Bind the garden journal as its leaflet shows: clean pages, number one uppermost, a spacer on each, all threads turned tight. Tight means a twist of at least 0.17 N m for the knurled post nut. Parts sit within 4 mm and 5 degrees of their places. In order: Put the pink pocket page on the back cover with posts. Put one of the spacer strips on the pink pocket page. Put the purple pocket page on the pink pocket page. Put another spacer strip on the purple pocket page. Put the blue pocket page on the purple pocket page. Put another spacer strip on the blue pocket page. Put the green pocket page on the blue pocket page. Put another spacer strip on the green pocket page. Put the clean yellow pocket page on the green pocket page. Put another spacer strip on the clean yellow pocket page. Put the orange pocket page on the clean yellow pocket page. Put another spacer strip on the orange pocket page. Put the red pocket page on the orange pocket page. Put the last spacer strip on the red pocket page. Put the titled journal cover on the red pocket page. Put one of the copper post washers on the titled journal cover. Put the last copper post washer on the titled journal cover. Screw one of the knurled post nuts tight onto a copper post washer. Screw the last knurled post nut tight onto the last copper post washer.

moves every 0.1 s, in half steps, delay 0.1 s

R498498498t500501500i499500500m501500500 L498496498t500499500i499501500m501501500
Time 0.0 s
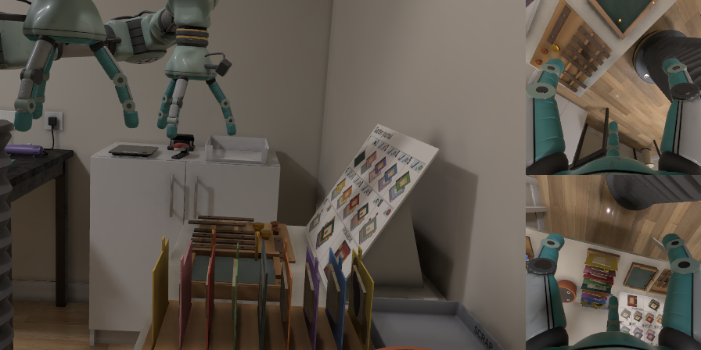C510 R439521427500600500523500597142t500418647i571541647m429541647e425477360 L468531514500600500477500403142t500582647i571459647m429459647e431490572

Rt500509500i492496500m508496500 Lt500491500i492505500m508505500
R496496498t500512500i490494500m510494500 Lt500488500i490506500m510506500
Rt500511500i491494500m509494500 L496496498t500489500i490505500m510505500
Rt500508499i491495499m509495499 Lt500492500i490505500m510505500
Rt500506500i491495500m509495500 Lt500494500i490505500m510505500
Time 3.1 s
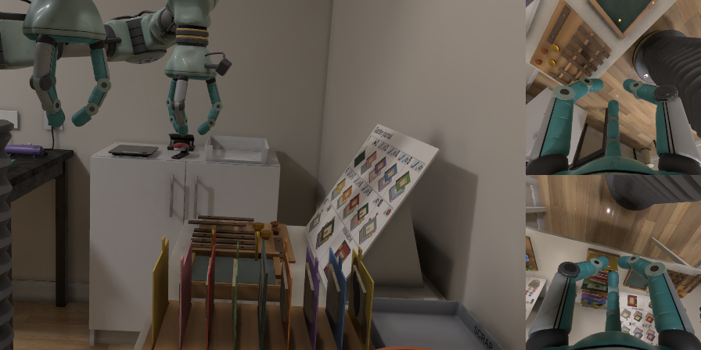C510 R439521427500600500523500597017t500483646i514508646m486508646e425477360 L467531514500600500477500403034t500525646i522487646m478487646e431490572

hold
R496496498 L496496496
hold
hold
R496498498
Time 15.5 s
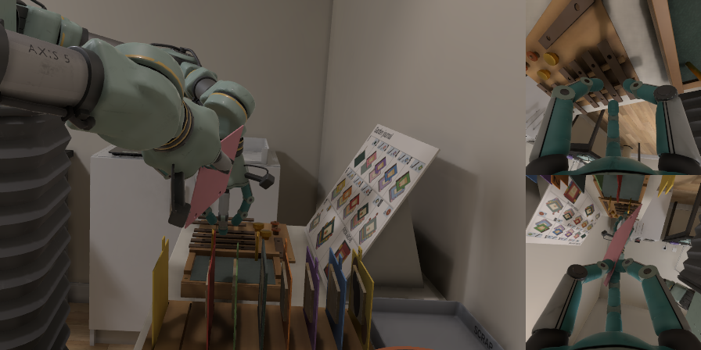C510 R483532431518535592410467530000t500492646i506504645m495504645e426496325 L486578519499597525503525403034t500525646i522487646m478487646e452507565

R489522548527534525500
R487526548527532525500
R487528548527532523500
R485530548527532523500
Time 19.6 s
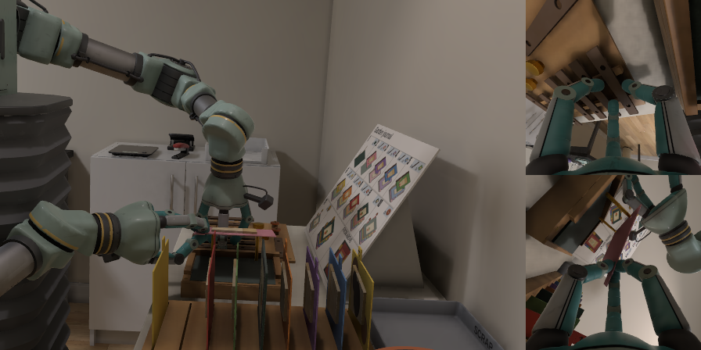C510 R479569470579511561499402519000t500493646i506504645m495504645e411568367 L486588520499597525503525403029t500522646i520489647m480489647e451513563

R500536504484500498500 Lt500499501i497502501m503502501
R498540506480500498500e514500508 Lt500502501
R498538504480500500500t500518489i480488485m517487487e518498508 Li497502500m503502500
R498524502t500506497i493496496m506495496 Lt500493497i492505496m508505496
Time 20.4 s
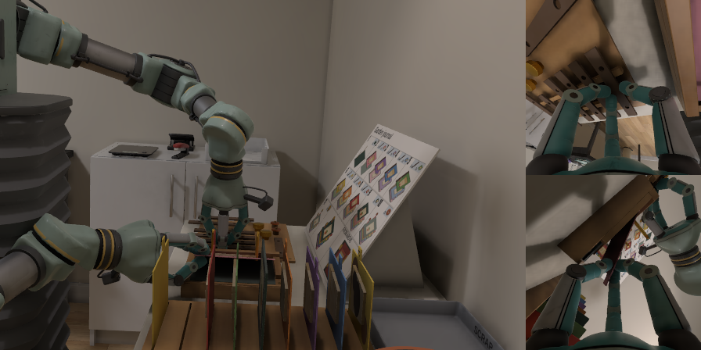C510 R479579471578519559499405532003t500490647i507506646m494506646e413568369 L486588520499597525503525403010t500518646i506491643m494491643e451513563

Rt500494500i505502501m494503500 Lt500483492i488512490m512513490
Rt500494501m494502501 Lt500485493i490512492m510512492
Rt500494501i504501501m495501501 Lt500486494i491511493m509511493
Rt500495501i502501501 Lt500487494i492511493m508511493
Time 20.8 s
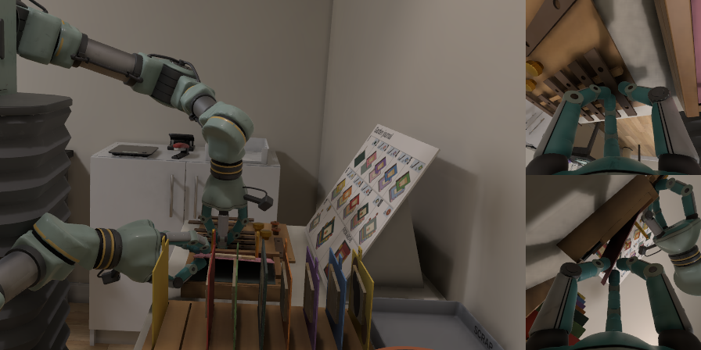C510 R479578471578519559499405532012t500486646i512508646m489508646e413568369 L486588520499597525503525403010t500517646i506490643m494490643e451513563

Lt500488495i493510494m507510494
Rt500496501 Li494510495m506510495
R496502498500500500500 L498496500t500489495i495509495m505509495
R490504492498498502500 L498484500
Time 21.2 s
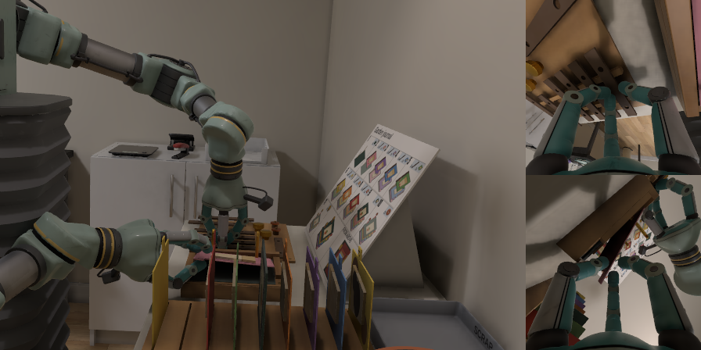C510 R479578471578519559499405532017t500483646i514508647m486508646e414568368 L486588520499597525503525403011t500517646i506490644m494490644e451513563

R482508482498496504500t500497501 L498470500t500490496i496508496m504508496
R475510477496494506500 L498462498i497508496
R469512475496494508500 L498462496m503508496
R463508471494492508500t500499501 L498464494t500491496i497508497
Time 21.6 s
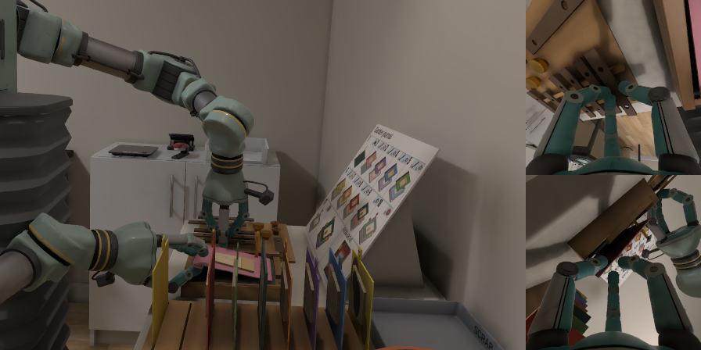C510 R477580468577522560500406534018t500481647i514509647m486508646e413566365 L487585520500597525503525403011t500518646i506490643m494490644e451511564

R457498469494492508500t500501500 L498466494m503508497
R467464475492490504500t500502500 L498466494
R486430484492488498500t500503499e543460465 L498464496
R510404492488480486500e577444466 L498464496
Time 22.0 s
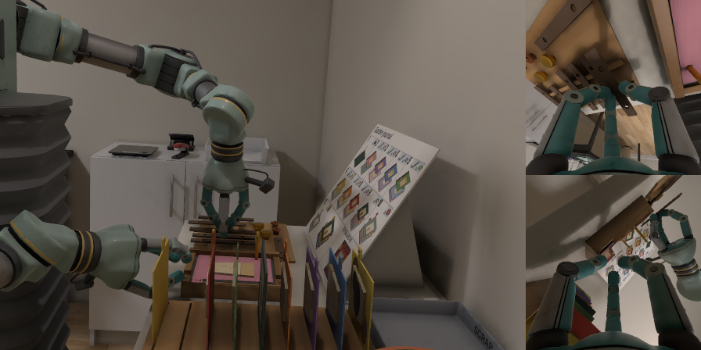C510 R471580464573528563503407537018t500481647i514509647m486508646e412562358 L486579519500597525503525403011t500518646i506490644m494491644e452507564

R528398497484474480500e597428464 L500466494
R538398499481468474500e605412464 L500466492i498507497m502507497
R542398499481466474500e603398466 L500468488502500500500
R542402495479466474500e595388464 L502470484
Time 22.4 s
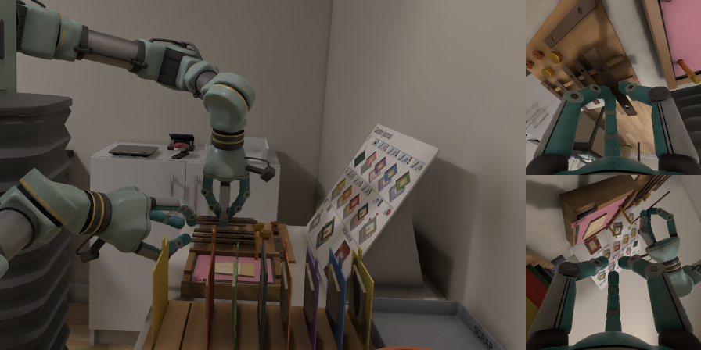C510 R474563463566527570489411545017t500483647i514509647m486508646e426551352 L487573518499597525503525403011t500518646i506490644m494491644e453504564

R542406489479466474500e581378462 L502472480504500500500
R544418479479466474500e561372457 L504476478
R547430467479466474500e543366451 L505478474504500500500
R551446451479466474500e521366448 L505484472504500500500
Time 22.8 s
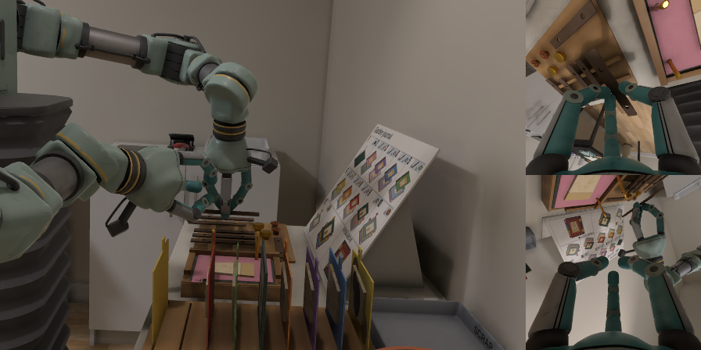C510 R481548461555526579466421550017t500483647i514509647m486508646e440531345 L487569515500596526503526404011t500518646i506490644m494490644e455500561

R553458437479466472500e507368450 L505490470504500502500
R554468427481468474500e499370456 L507492470504500500500
R554478421481468474500 L507494470506500500500
R552484421481468474500 L507496472
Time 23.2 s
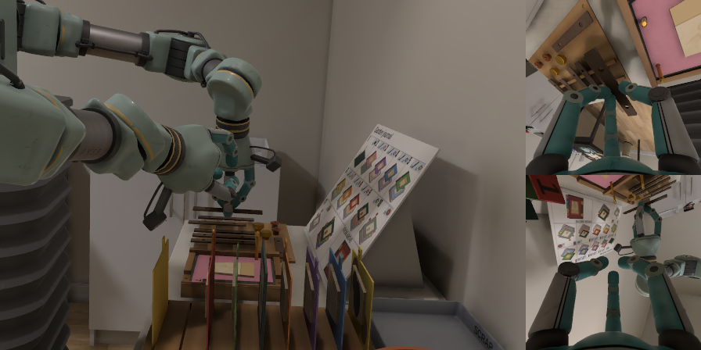C510 R490540452543529586444434550017t500483647i514509647m486508646e442509336 L489567510499596529503529404011t500518646i506490644m494490644e459499556

R552488421481466474500 L507498470506500500500
R548494427479466474500 L507498470
R547502435477466475500 L507498470504500500500
R543510443477466475500 L507498470504500500500
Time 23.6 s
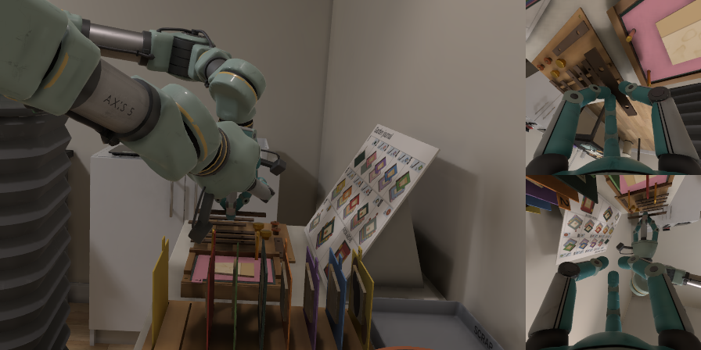C510 R500539438531533589426450544017t500483647i514509647m486508646e443490334 L490567504499595532503532405011t500518646i506490644m494490644e462498549

R541514449477466475500 L507498470506500500500
R539518451479466474500 L507498470
R539518455479466474500 L505500470506502500500
R537520455479468474500e533508527 L505506476
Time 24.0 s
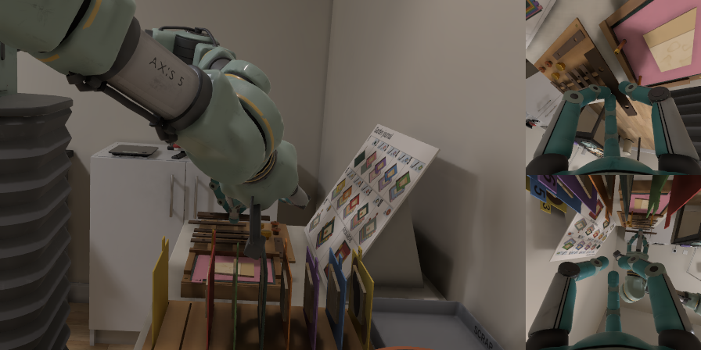C510 R507541428518541590411468533017t500483647i514509647m486508646e446484337 L492567499499594535503535406011t500518646i506490644m494490644e464497542

R537520457479468474500 L504514480
R537520455479468474500 L502516488502500498500
R539520457479466474500 L500512494
R537522459479468474500
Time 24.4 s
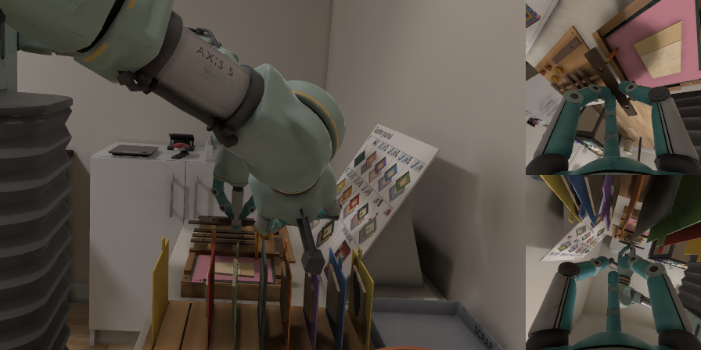C510 R514546420508549587403485517017t500483647i514509647m486508646e452485341 L493569495499593537502537407011t500518646i506490644m494490644e465498536

R535524461479470476500
R523532471486478482500
R514536484492486488500
R504530494496494494500
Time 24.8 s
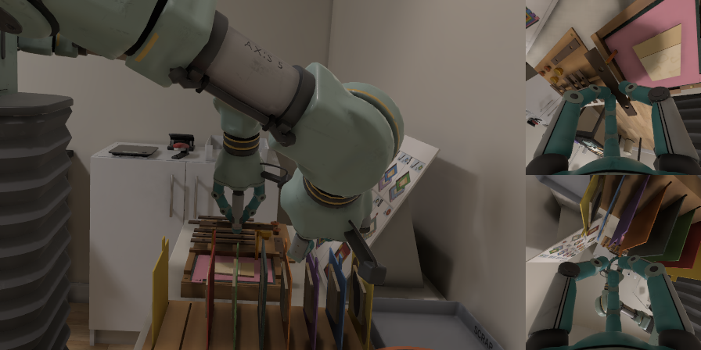C510 R520551412500558581400500500017t500483647i514509647m486508646e458486348 L494570495500593537502537407011t500518646i506490644m494490644e466499536

R500520498
hold
hold
hold
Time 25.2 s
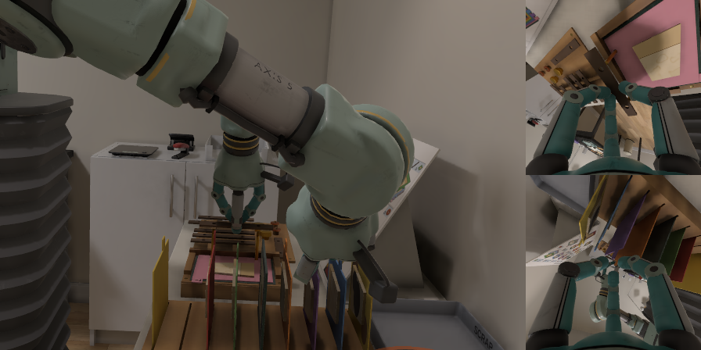C510 R521556411499560580400502497017t500483647i514509647m486508646e459489349 L493570494500593537502537407011t500518646i506490644m494490644e466499536

hold
hold
L496498502
R496496504 L496498504
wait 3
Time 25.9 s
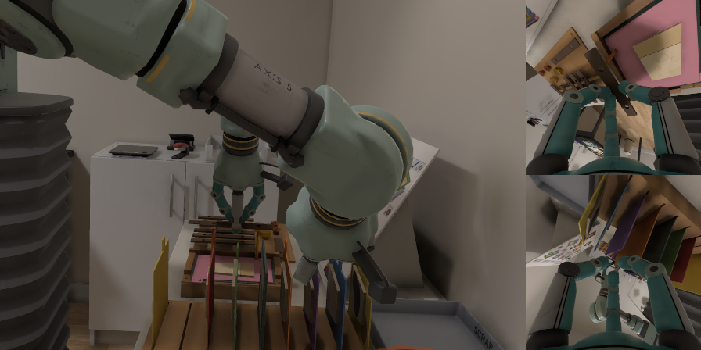C510 R521556411499560580400502497017t500483647i514509647m486508646e459489349 L493570495500593537502537407011t500518646i506490644m494490644e465499536

R496508500 L498500502496500500500
R496522500 L498500500494498500500
R496538500498500498500 L498504500
R498544502 L498508500
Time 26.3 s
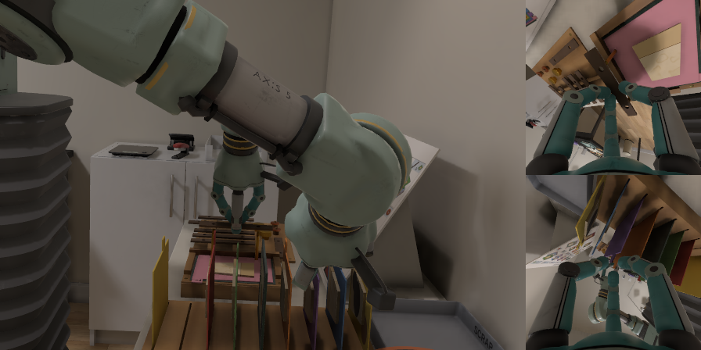C510 R521558411499560580400502497017t500483647i514509647m486508646e459490349 L493570495499594535503535406011t500518646i506490644m494490644e465499537

R498542502 L498514502498500500500
R496534502500500500500t500504500i496497500m503498500 L498520502
R496520502t500505500m504498500 L496534502
Rt500505500i495497500m504498500 L496548502e500528486
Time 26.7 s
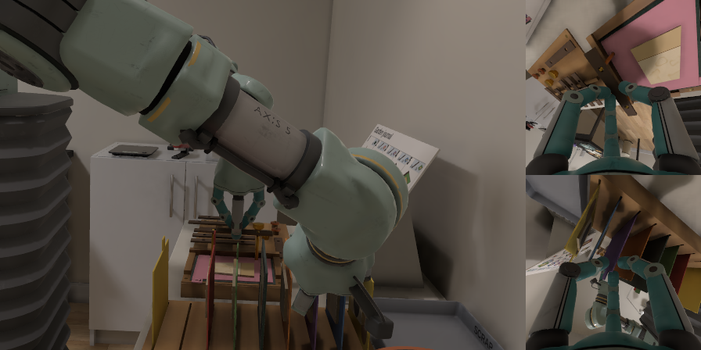C510 R521565411499560580400503497013t500485647i512507647m487507646e460495351 L493573495499594534503534406011t500518646i506490644m494490644e465501537

Rt500505500i495497500m504498500 L496552502e500526486
Rt500505500i495497500m504498500 L498544502i497506497m503506497e498522490
Rt500501500i495497499m504497500 L498526502t500495497i501503499m499503499e498516494
Rt500499500i500499499m505497500 Lt500502499i509499501m491499501e500512492
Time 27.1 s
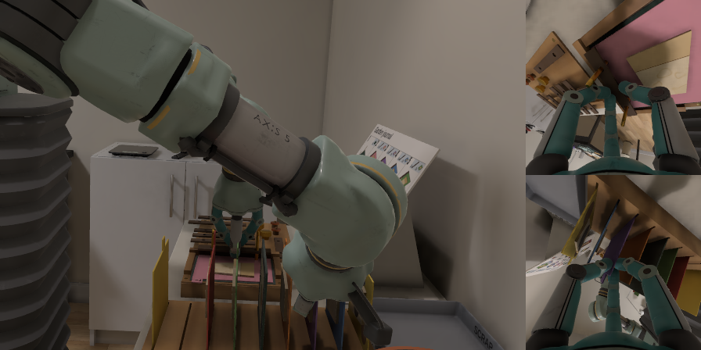C510 R521566411499560580400503497004t500490647i508505648m491506647e460496351 L493582495499594534503534406011t500518646i506490644m494490644e465506536

Rt500502499i498498498m503498499 Lt500507501i514496503m486496503
Rt500512495i488492493m510494493 Lt500508501i514496503m486496503
Rt500521489i477487484m519488485 Lt500507501i510498502m490498502
Rt500525484i471483476m526484477 Lt500507501i504500501m496500501
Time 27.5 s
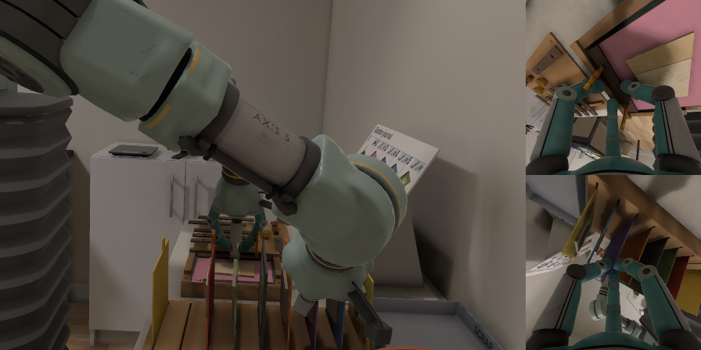C510 R521566411499560580400503497000t500491647i506504647m494504646e460496351 L493582495499594534503534406030t500522646i519487646m481487646e464507536

hold
Rm526484477 Lt500506502
L498498500t500506502
R496492502
R498474502 L496498502
R498450502 L496494502t500506503
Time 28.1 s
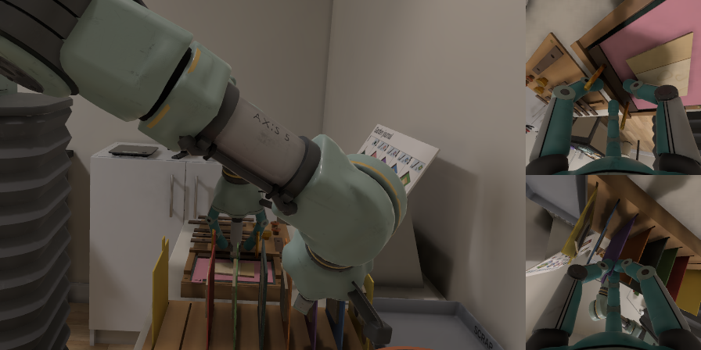C510 R521566411499560580400503497000t500492646i505504646m495504646e460496351 L493582495499594534503534406034t500525646i522487647m478487647e464506536

R498422506e498452494 L496478502
R496400510 L496458504t500505502
R494382520 L494436516t500501500
R495372530502500502500 L491426536498500500500t500497499
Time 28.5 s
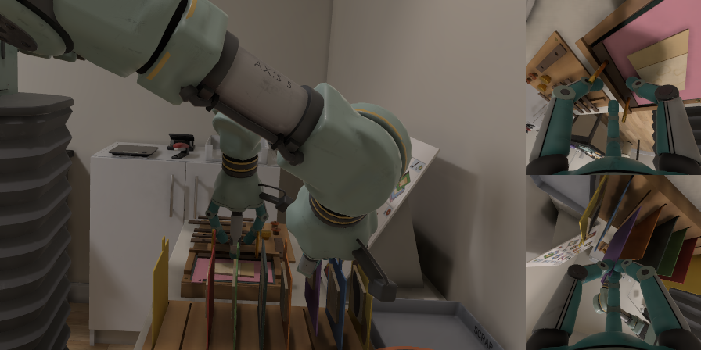C510 R521553412499560580400503497000t500492646i505504646m495504646e459488349 L493578495499594534503534406038t500530648i522487647m478487647e465504536

R493380536506508508500 L484442570496500500500t500496499
R491398536514516514500 L476468601494500500500
R489434530520524520500 L471490621492500500500t500498499e453494617
R488462522525528523500 L471498625492500500500e443506617
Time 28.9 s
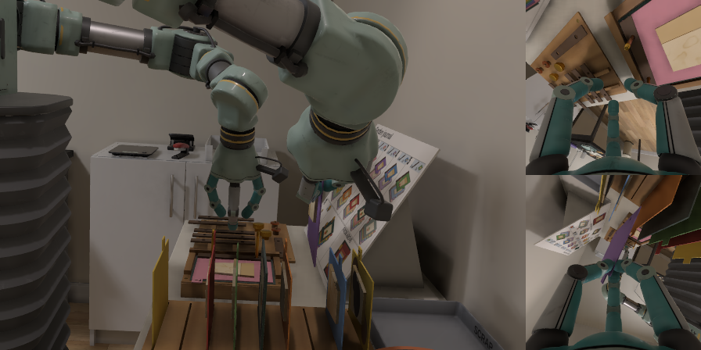C510 R520534418501556583400498503000t500492646i505504646m495504646e456478347 L491570507499595532503532405035t500526647i522487647m478487647e462497548

R488482516527530525500 L473510615492500500500
R488488514527532525500 L476524601492500500500
R488492512527532525500 L482536568492500500500
R488492514527532523500 L489538538
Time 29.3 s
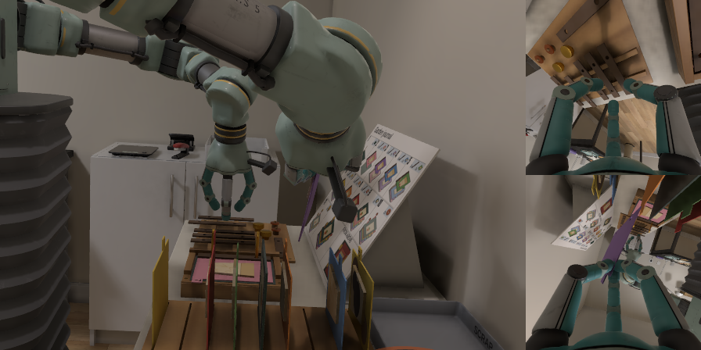C510 R519530421510544589404481519000t500492646i505504646m495504646e452480342 L487572526499596527503527404035t500526647i522487647m478487647e452498567

R488490514527532523500 L494530514
R488490514527532525500e478514481 L498518506498500500500
R486490514525532525500e478516481
R486490514525532525500e478522481
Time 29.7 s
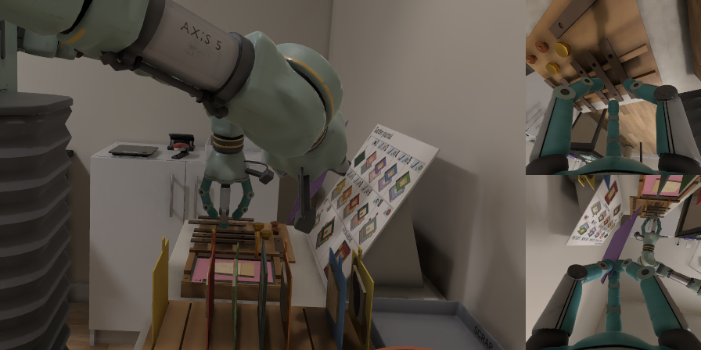C510 R518529423521532592413463533000t500492646i505504646m495504646e447484338 L486577529499597525503525403035t500526647i522487647m478487647e448502571

R484490518527532525500e476526481 L498498500500500500500
R482492520527532525500e480532480
R475498529527532523500
R469504537525532523500
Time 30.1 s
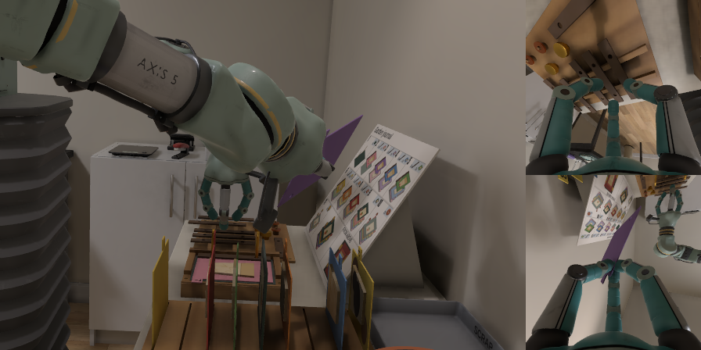C510 R516527426535522591427445541000t500492646i505504646m495504646e443487334 L486578529499597525503525403035t500526647i522487647m478487647e448502571

R463508539520526520500
R463512539516520516500
R465512537514516514500
R465514537514516512500
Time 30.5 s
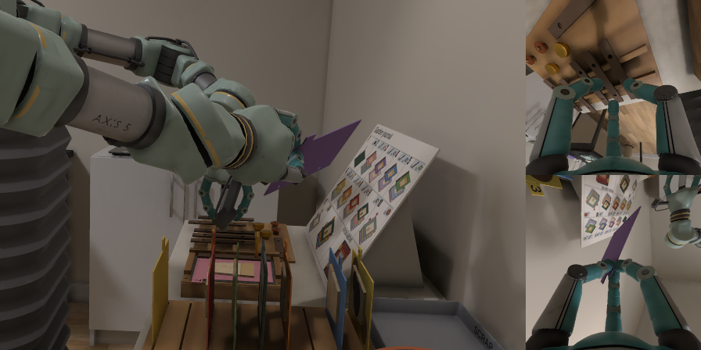C510 R511529433547516587441432544000t500492646i505504646m495504646e438497331 L486578529499597525503525403035t500526647i522487647m478487647e448502571

R463514539512514512500
R461516539512514512500
R459516539510514510500
R459518541512514510500
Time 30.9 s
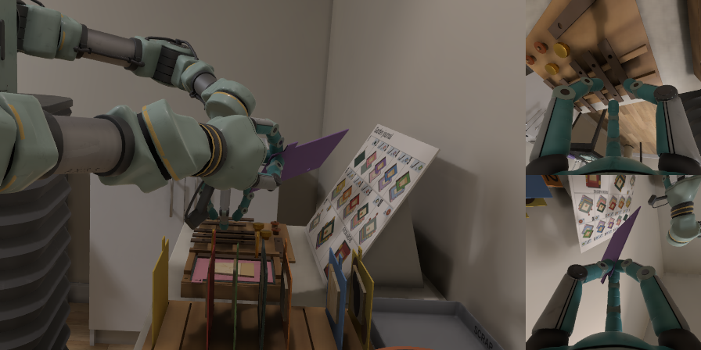C510 R505532439553514584450425543000t500492646i505504646m495504646e434514332 L486578529499597525503525403035t500526647i522487647m478487647e448502571

R455518545512516510500e471610541
R441526563516520516500
R426536580522526519500
R416544590527532523500
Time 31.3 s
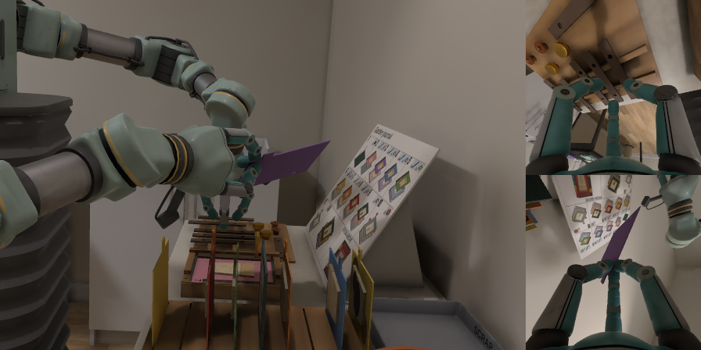C510 R497537448560512579460418542000t500492646i505504646m495504646e428534339 L486577529499597525503525403035t500526647i522487647m478487647e448502571

R416550586527534523500
R428558574527534525500
R441570559527534525500
R461584541525534525500
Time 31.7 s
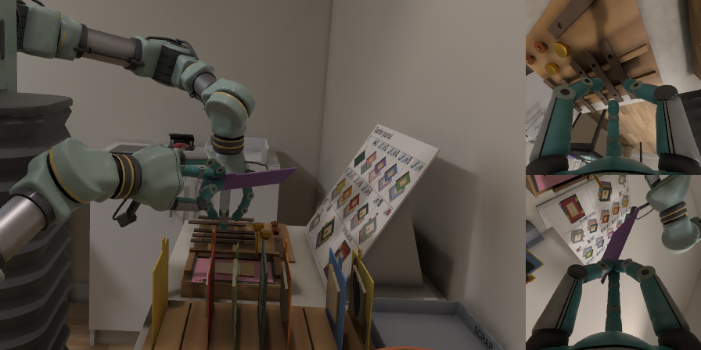C510 R484546462572509568481408533000t500492646i505504646m495504646e412565362 L486578529499597525503525403035t500526647i522487647m478487647e448502571

R477592525523530523500
R490582510518524518500
R496562502514516512500
R500536498508510508500
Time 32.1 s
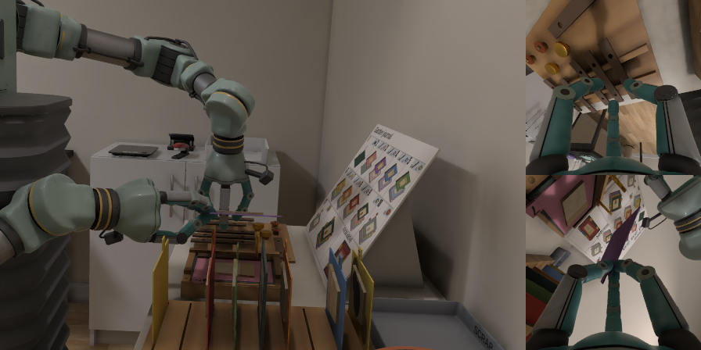C510 R481561466582511556498403523000t500492646i505504646m495504646e389577382 L486578529499597525503525403035t500526647i522487647m478487647e448502571

R500518496
R500506498502502502500
hold
hold
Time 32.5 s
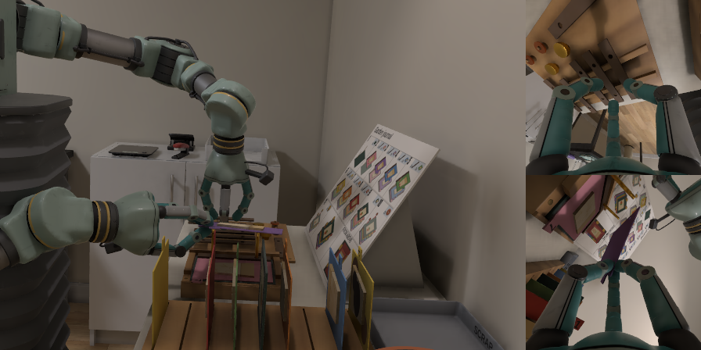C510 R481565466583512554501402520000t500492646i505504646m495504646e384578386 L486578529499597525503525403035t500526647i522487647m478487647e448502571

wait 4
R498498496 L498496498
L498496496
R500498496
hold
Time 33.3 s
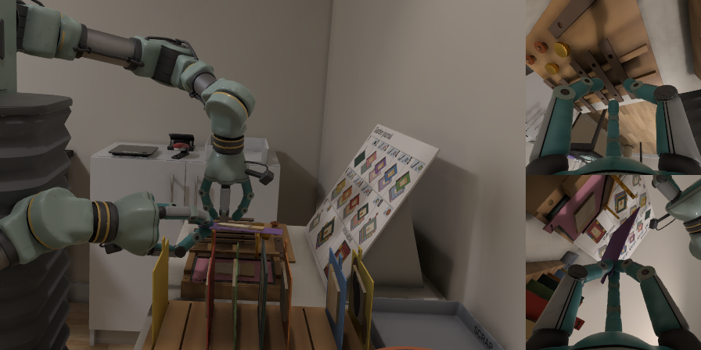C510 R481565466583512554501402520000t500492646i505504646m495504646e384578386 L486578529499597525503525403035t500526647i522487647m478487647e449502571

hold
R498498498
L498498500
R494500504500498498500 L498508500
R492504512500492498500 L498522500
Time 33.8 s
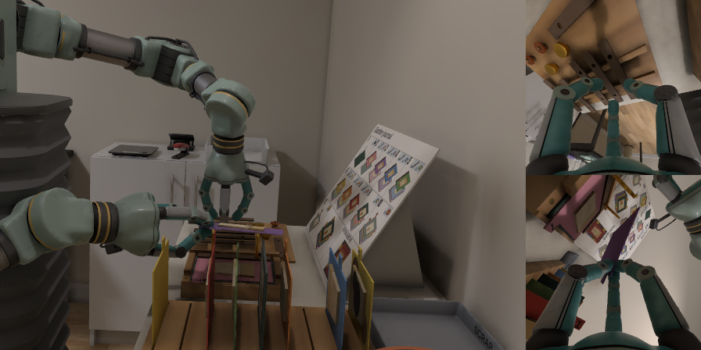C510 R481565465583512554501402520000t500492646i505504646m495504646e384578386 L486577529499597525503525403035t500526647i522487647m478487647e449502571

R488508520502488496500 L498536498
R488510522502484496500 L498544498
R488512518 L498542498
R492510510500492498500 L498534498t500499500i499501500m501501500
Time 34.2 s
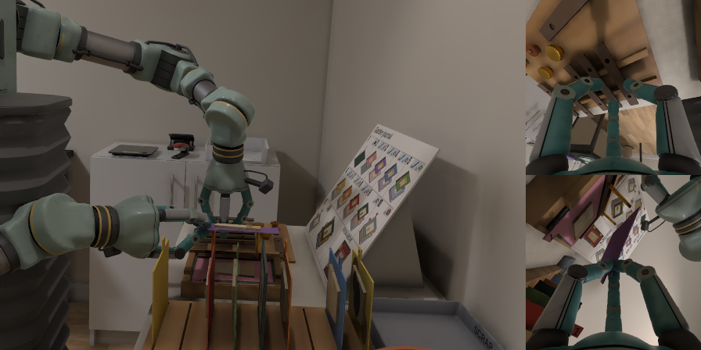C510 R480566468580510559498402519000t500492646i505504646m495504646e385577384 L486583529499597525503525403035t500526647i522487647m478487647e449506570

R494512504 L498520498t500491500i495503500m505503500
R496514500 Lt500490500
R498520500498498500500 L498500500500498498500t500495500i495503500m505503500
R498530500494500500500 Lt500500499i495503500m505503500
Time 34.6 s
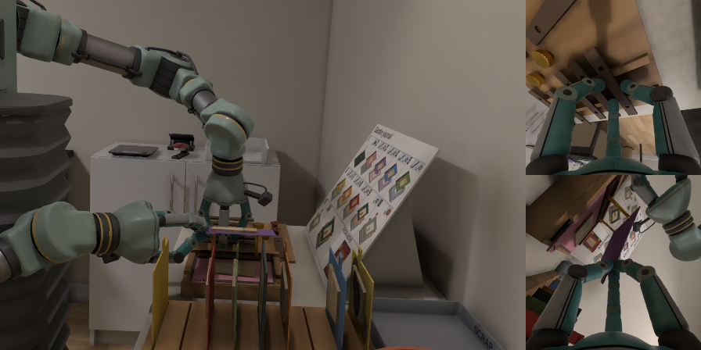C510 R479569470578510562497402519000t500492646i505504646m495504646e386577383 L486588529499597525503525403026t500519647i519489647m481489647e448509569

R498540502488500500500 L498500500t500498499i498502499m502502499
R498546504486500500500t500521486i474484478m525485479 Lt500489495i488507493m512507493
R498536502488500498500t500511494i486491491m513492491 Lt500481492i480512487m520512487
R498520502t500499500i499500500m500499500 Lt500480490i479513486m522513486
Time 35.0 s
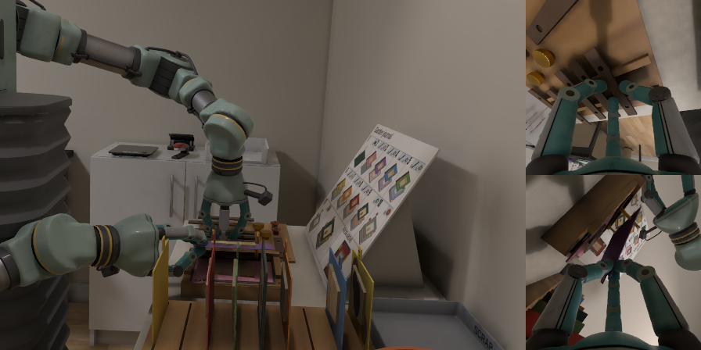C510 R479575470578513561497403525000t500492646i505504646m495504646e385577383 L486588529499597525504525403020t500518646i515490646m485490646e448509569

Rt500498500i501501500m499501500 Lt500482491i484513489m517513488
Rt500498500i502501500m498501500 Lt500483492i490512492m510513492
R498498498t500498499i503502499m497502499 Lt500485493i491512493m508512493
Rt500494499i507503499m495503499 Lt500486493i493511493m507511493
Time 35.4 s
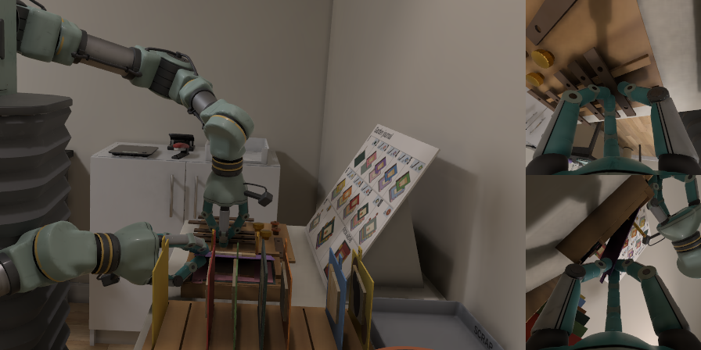C510 R479578471578514561496404527003t500489647i507505647m492505647e384577384 L486588529499597525504525403011t500516646i507489643m494489643e448509569

Rt500493500i507503500m495503500 Lt500487494i494511494m506511494
Rt500493501m496502501 Li495510495m505510495
Rt500494501i503501501m497501501 Lt500488494
Rt500494501 Lt500488495i496509496m504509496
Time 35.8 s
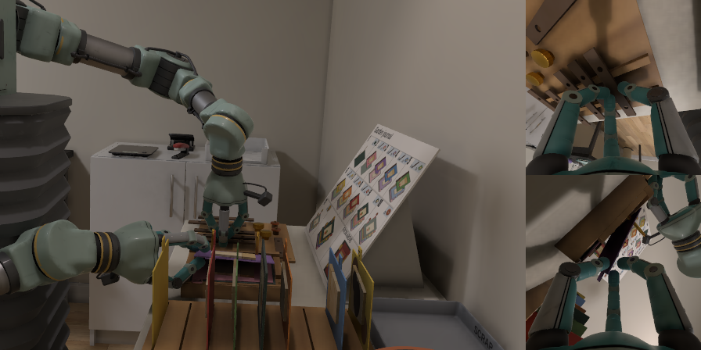C510 R479578470578515561496404528015t500485646i513508646m487508646e385577384 L486588529499597525504525403011t500516646i506489643m494489643e448509569

Lt500489495
R498502500500500500500 Li497509496
R494504494500498502500 L498488498m503509496
R486508486498496504500 L498474498t500489495
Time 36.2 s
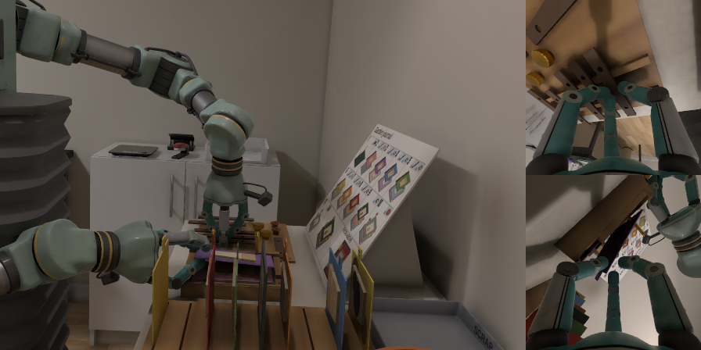C510 R479578470578515561497404528017t500483646i514509647m486508647e385577384 L486588529499597525504525403011t500517646i507489643m494489643e448509569

R478512479496494506500t500496502 L498462498i498508497
R473514475496494506500 L498456496
R467510471494494508500t500498501 L498456494
R457504467494492508500 L498456494
